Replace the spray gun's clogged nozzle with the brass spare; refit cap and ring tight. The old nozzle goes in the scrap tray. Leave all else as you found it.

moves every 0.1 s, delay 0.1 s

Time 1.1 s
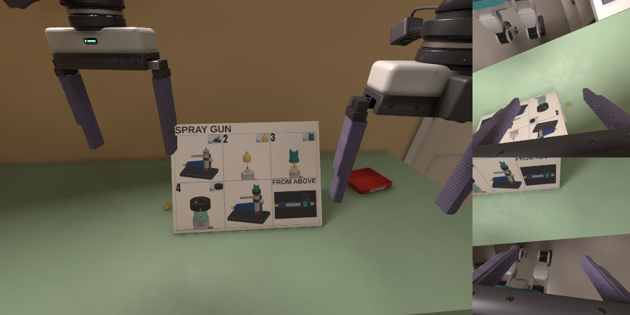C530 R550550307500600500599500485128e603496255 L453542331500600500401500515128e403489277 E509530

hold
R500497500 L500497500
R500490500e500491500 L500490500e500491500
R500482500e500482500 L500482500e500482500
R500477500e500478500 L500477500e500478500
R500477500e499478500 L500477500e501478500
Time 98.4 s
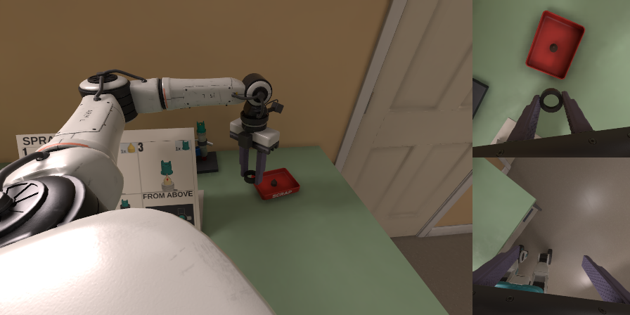C536 R590547246500600500558500418128e590493172 L506605372500600500575500433043e434538350 E555536

L471475532500502501500
L471475532
L470474533501502500500
L470474533
L471475533501502501500e503492500
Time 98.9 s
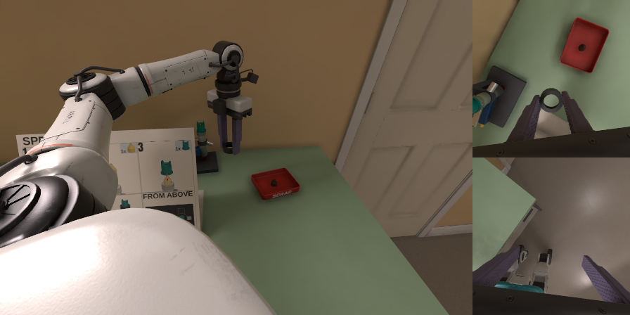C536 R590547246500600500558500418128e590493172 L488589392501600500572499430043e429536347 E555536

L471475533
L471475533501502501500
L470481533
L470489534501502501500
L475500529
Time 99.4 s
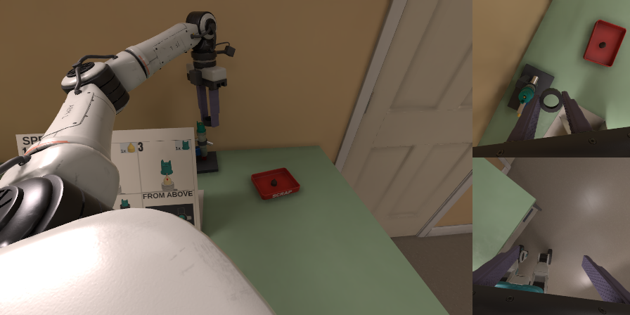C536 R590547246500600500558500418128e590493172 L473577408501600499570499428043e433532349 E555536

L483511521501501501500
L490517513
L497517505
L500512501
L500505500
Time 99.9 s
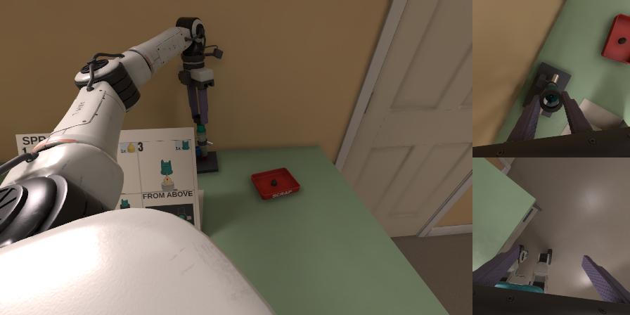C536 R590547246500600500558500418128e590493172 L465582417500600500568500427043e437532350 E555536

hold
hold
hold
L501501500
L501503500
L500505500
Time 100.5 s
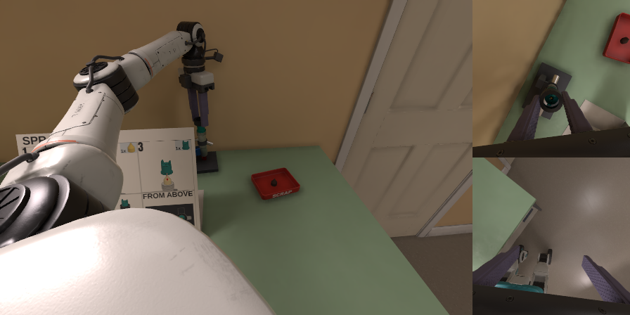C536 R590547246500600500558500418128e590493172 L465584417500600500568500427043e436533350 E555536

L500505499
L500505500
L500505500
L500505500
L499505500
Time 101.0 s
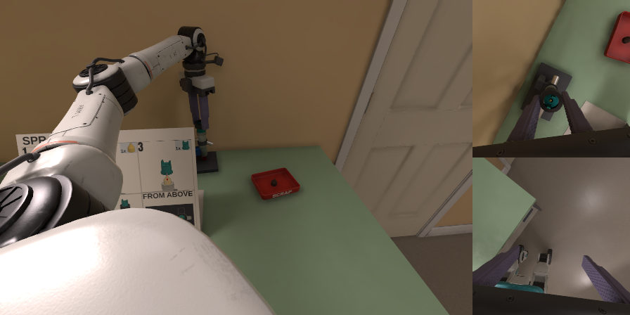C536 R590547246500600500558500418128e590493172 L465587417500600500568500427043e435534350 E555536

L500505500
L500505500
L500504500
L500504500
L500505500
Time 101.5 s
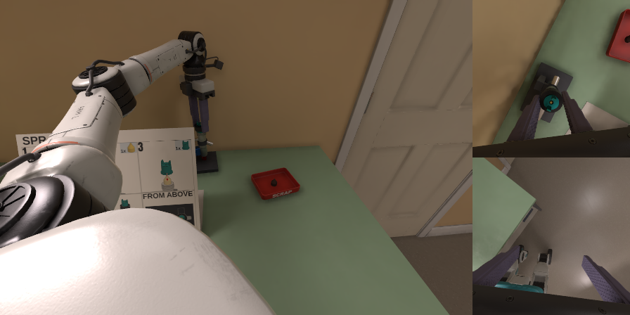C536 R590547246500600500558500418128e590493172 L465590417500600500568500427043e435534349 E555536

L500505500
L500505500
L500505500
L500503500
L500500500
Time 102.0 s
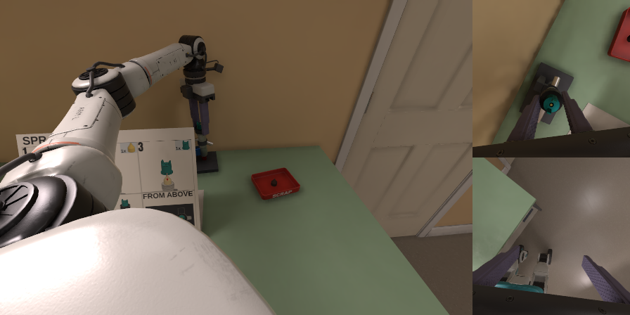C536 R590547246500600500558500418128e590493172 L465592417500600500568500427043e434535350 E555536

hold
hold
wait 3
L500500500500504500500
L501500500500524500500
L500500500500544500500
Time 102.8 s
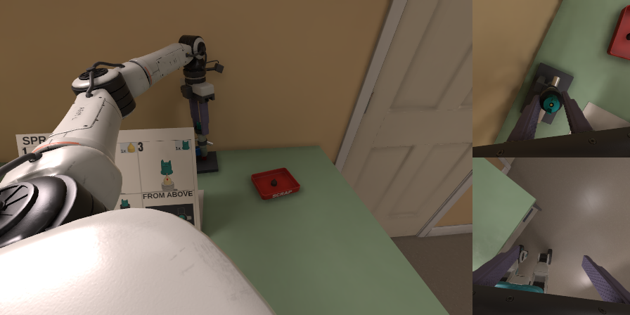C536 R590547246500600500558500418128e590493172 L465592417500600500556500417043e434535349 E555536

L500500500500553500500
L500500500500555500500
L500500500500555500500
L500500500500555500500
L500500500500555500500
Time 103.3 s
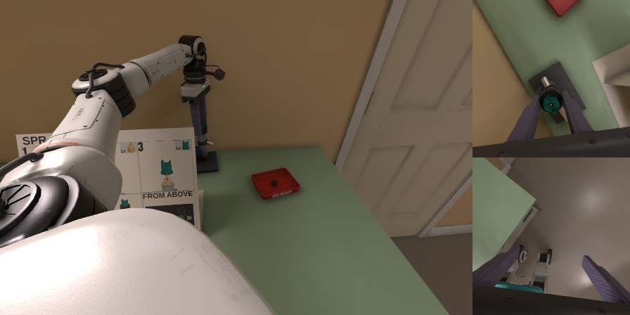C536 R590547246500600500558500418128e590493172 L465592417500600500458500409043e434536349 E555536

L500500500500555500500
L500500500500555500500
L500500500500555500500
L500500500500555500500e500496499
L501500500500551500500
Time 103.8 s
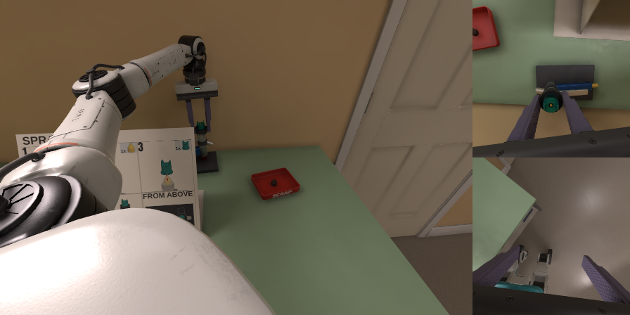C536 R590547246500600500558500418128e590493172 L465592417500600500400500491043e434535349 E555536

L501500500500532500500
hold
hold
hold
L500500500500501500510
hold
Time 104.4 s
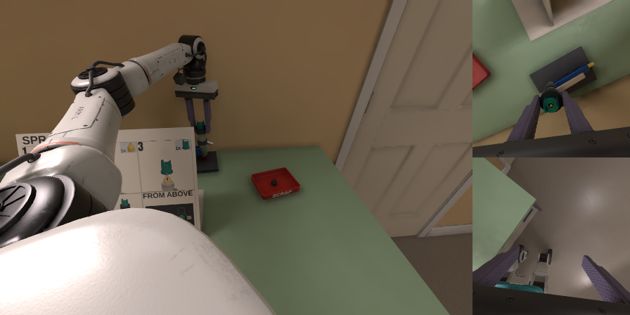C536 R590546246500600500558500418128e590493172 L465592417500600500402500519043e434535349 E555536

hold
hold
L500500500500488500500
L500500500500467500500
L500500500500452500500
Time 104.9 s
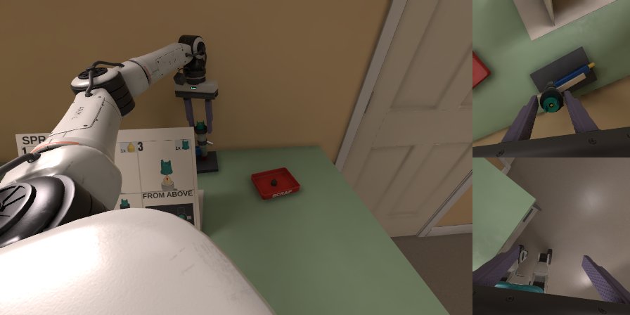C536 R590546246500600500558500418128e590493172 L465592417500600500401500513053e434535349 E555536

L500500500500448500500
L500500500500448500500
L500500500500448500500
L500500500500448500500
L500500500500448500500
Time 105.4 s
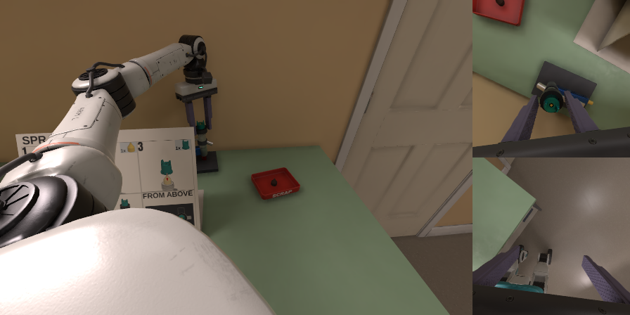C536 R590546246500600500558500418128e590493172 L465592417500600500432500427053e434535349 E555536

L500500500500448500500
L500500500500448500500
L500500500500448500500
L500500500500448500500e499496498
L500500500500460500500
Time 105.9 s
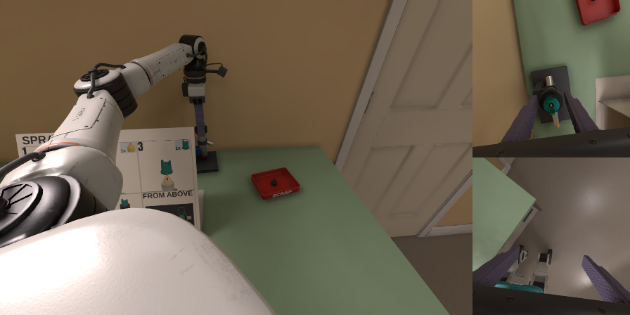C536 R590546246500600500558500418128e590493172 L465592417500600500524500403053e435536350 E555536

L500500500500481499500
hold
hold
hold
L500500500500500500460
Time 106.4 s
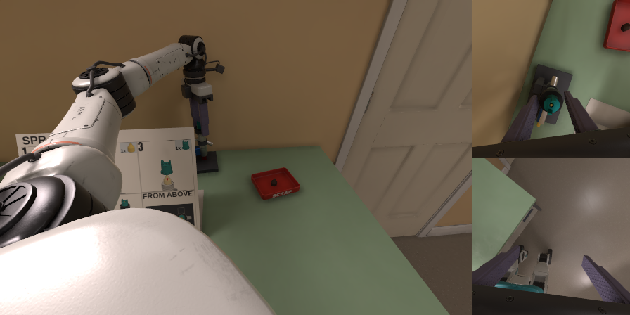C536 R590546246500600500558500418128e590493172 L465592417500600500558500418053e434535349 E555536

L500500500500500500460
L500500500500500500460
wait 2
L500500500500500500490
L500500500500512500490
L500500500500533500490
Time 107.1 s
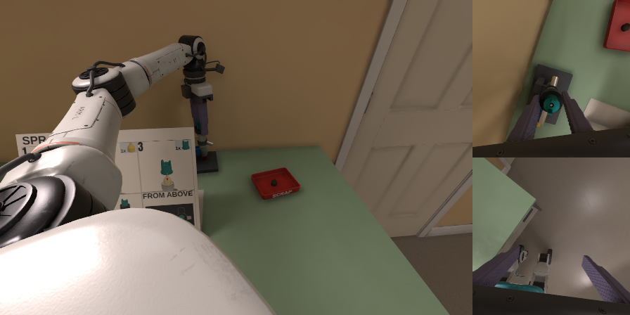C536 R590546246500600500558500418128e590493172 L465592417500600500552500414044e434535349 E555536

L500500500500547500500
L500500500500552500500
L500500500500552500500
L500500500500552500500
L500500500500552500500
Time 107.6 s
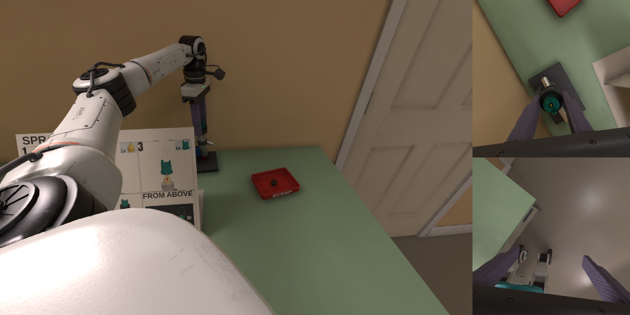C536 R590546246500600500558500418128e590493172 L465592417500600500470500405044e435535350 E555536

L500500500500552500500
L500500500500552500500
L500500500500552500500
L500500500500552500500
L501500501500552500500
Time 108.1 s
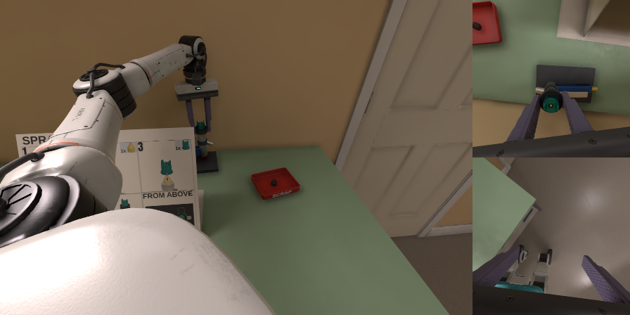C536 R590546246500600500558500418128e590493172 L465592417500600500404500473044e434536349 E555536

L501500501500541500500
L501500501500520500500
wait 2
L501500500500499500510
L501500500500499500509
hold
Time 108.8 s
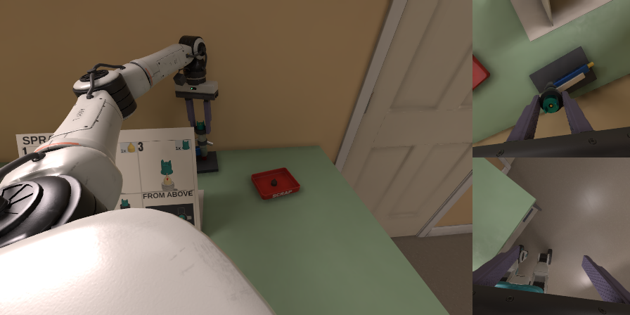C536 R590546246500600500558500418128e590493172 L465592417500600500402500520044e435536350 E555536

hold
hold
L499500500500500500500
L499500500500497500500
L500500500500478500500e500497500
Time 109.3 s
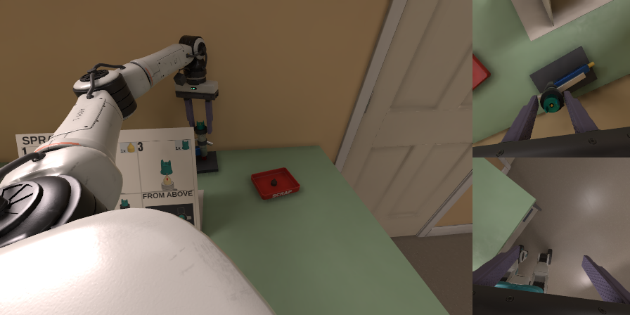C536 R590546246500600500558500418128e590493172 L465592417500600500402500518053e434536350 E555536

L500500500500458500500
L500500500500449500500
L500500500500448500500
L500500500500448500500
L500500500500448500500
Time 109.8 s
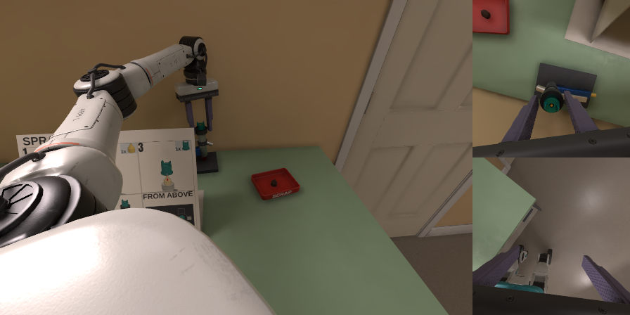C536 R590547246500600500558500418128e590494172 L465592417500600500419500441053e435536350 E555536

L500500500500448500500
L500500500500448500500
L500500500500448500500
L500500500500448500500e499497498
L500500500500448500500
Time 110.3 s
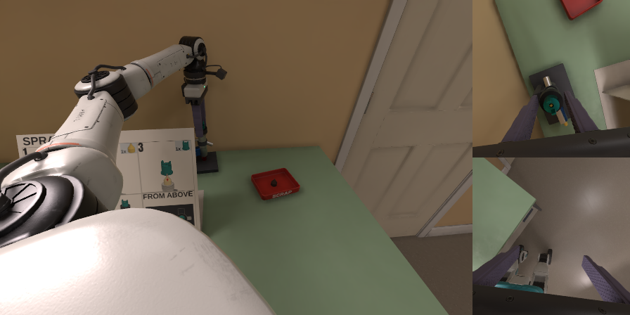C536 R590547246500600500558500418128e590493172 L465593417500600500505500400053e435536350 E555536

L500499500501452500500
L500500500501470500500
hold
hold
hold
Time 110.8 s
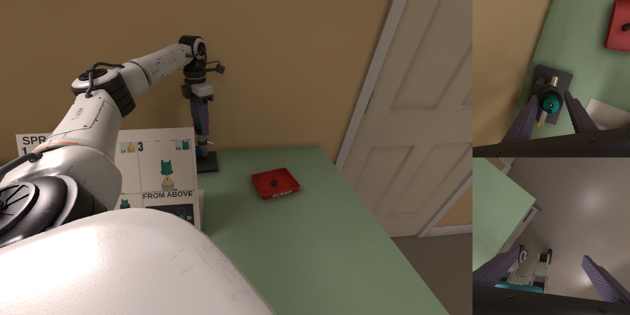C536 R590546246500600500558500418128e590493172 L465592417500600500558500418053e434535349 E555536

L500500500499500500460
L500500500499500500460
L500500500500500500460
hold
L500500500500500500460
L500500500500500500490
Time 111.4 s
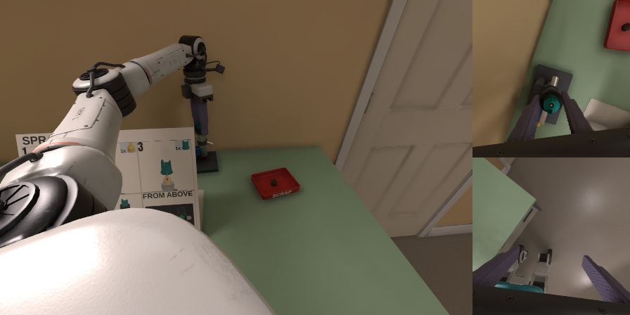C536 R590547246500600500558500418128e590493172 L465592417500600500558500418043e434535349 E555536

L500500500500512500490
L500500500500533500490
L500500500500547500500
L500500500500551500500
L500500500500552500500
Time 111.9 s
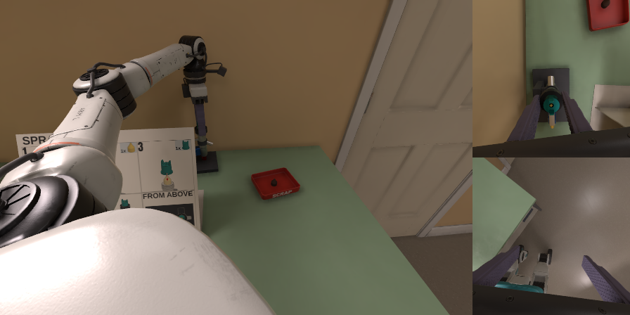C536 R590547246500600500558500418128e590493172 L465592417500600500519500402043e435536350 E555536

L500500500500552500500
L500500500500552500500
L500500500500552500500
L500500501500552500500
L500500501500553500500e501496500
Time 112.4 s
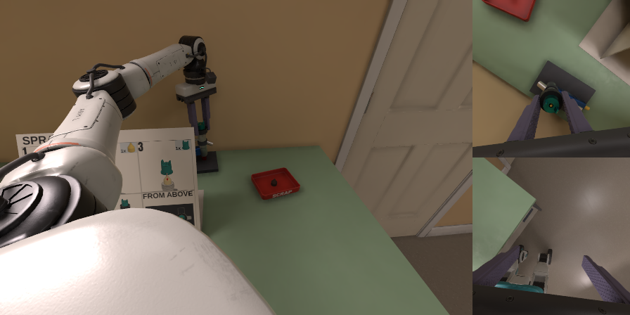C536 R590546246500600500558500418128e590493172 L465592417500600500428500430043e434536349 E555536

L500500501500553500500
L500500501500552500500
L501500501500540500500
L501500501500519500500
hold
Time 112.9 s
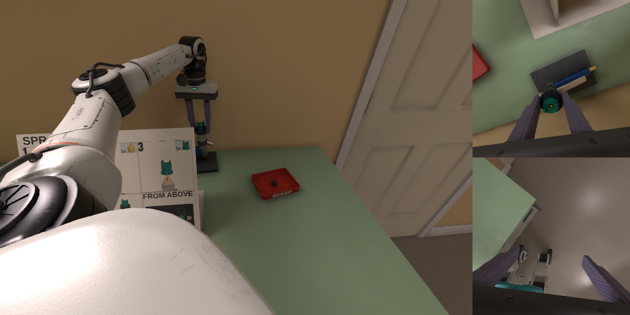C536 R590547246500600500558500418128e590493172 L465592417500600500401500516043e434535349 E555536

hold
L501500501500500500510
hold
hold
hold
hold
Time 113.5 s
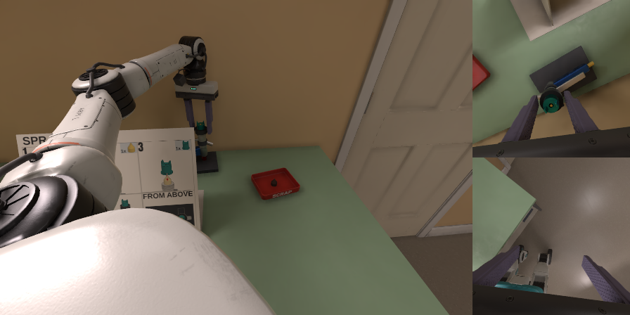C536 R590547246500600500558500418128e590493172 L465592417500600500402500520053e434535349 E555536

hold
L500500500500496500500
L500500500500478500500
L500500500500458500500
L500500500500449500500
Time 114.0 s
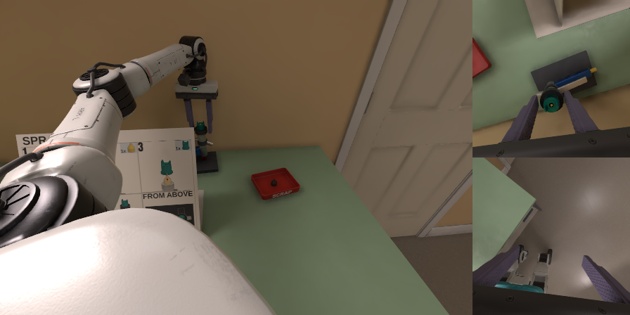C536 R590547246500600500558500418128e590493172 L465592417500600500400500497053e434535349 E555536

L500500500500448500500
L500500500500448500500
L500500500500448500500
L500500500500448500500
L500500500500448500500
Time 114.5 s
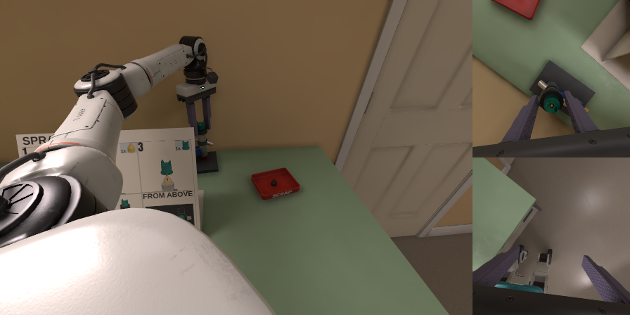C536 R590547246500600500558500418128e590493172 L465592417500600500448500415053e435536350 E555536

L500500500500448500500e499497498
L500500500500448500500
L500500500500448500500
L500500500500452500500
L500500500501470500500
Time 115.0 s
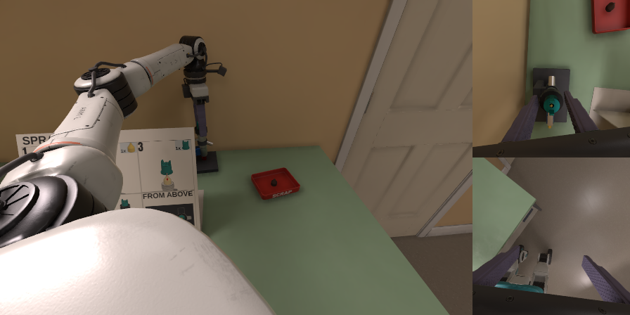C536 R590547246500600500558500418128e590493172 L465592417500600499542500409053e435535350 E555536

hold
L500500500500499500500
L500500500
L500500500500500500460
L500500500500500500460
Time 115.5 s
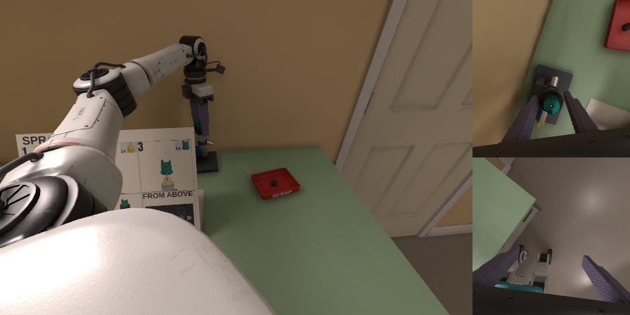C536 R590547246500600500558500418128e590493172 L465592417500600500558500418053e435535350 E555536

L500500500500500500460
L500500500500500500460
L500500500500504500490
L500500500500522500490
L500500500500542500490
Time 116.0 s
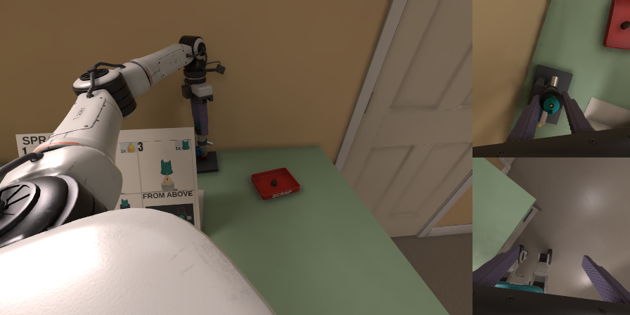C536 R590547246500600500558500418128e590493172 L465592417500600500552500415044e435535350 E555536

L500500500500551500500
L500500500500552500500
L500500500500552500500
L500500500500552500500
L500500500500552500500
